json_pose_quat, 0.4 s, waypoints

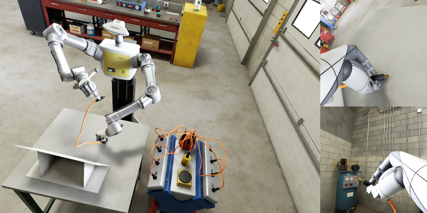R 771 104 540, 44 74 -50, 72 4 70, 0, tips 17 39 133, 18 59 135, 7 48 68, -11 46 60. L 677 68 35, 10 0 -99, 29 96 3, 5, tips 16 -36 134, 17 -67 135, 7 -47 80, -11 -44 71. Base. Camera 1485 429 1200, -75 0 -66, -13 98 14
{"right": {"position": [0.771, 0.104, 0.540], "rotation": [0.025, -0.479, -0.722, -0.499], "gripper": 0.000, "thumb": [0.017, 0.039, 0.133], "index": [0.018, 0.059, 0.135], "middle": [0.007, 0.048, 0.068], "ring": [-0.011, 0.046, 0.060]}, "left": {"position": [0.677, 0.068, 0.035], "rotation": [0.050, 0.146, 0.988, 0.007], "gripper": 0.005, "thumb": [0.016, -0.036, 0.134], "index": [0.017, -0.067, 0.135], "middle": [0.007, -0.047, 0.080], "ring": [-0.011, -0.044, 0.071]}, "base": [0.000, 0.000, 0.000]}

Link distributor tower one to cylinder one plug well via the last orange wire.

{"right": {"position": [0.770, 0.105, 0.540], "rotation": [0.030, -0.476, -0.723, -0.499], "thumb": [0.015, 0.071, 0.118], "index": [0.024, 0.027, 0.116], "middle": [0.007, 0.048, 0.069], "ring": [-0.011, 0.045, 0.061]}, "left": {"position": [0.676, 0.069, 0.035], "gripper": 0.000, "thumb": [0.017, -0.050, 0.129], "index": [0.019, -0.053, 0.131], "middle": [0.007, -0.047, 0.079], "ring": [-0.011, -0.043, 0.070]}, "base": [0.000, -0.001, 0.000]}
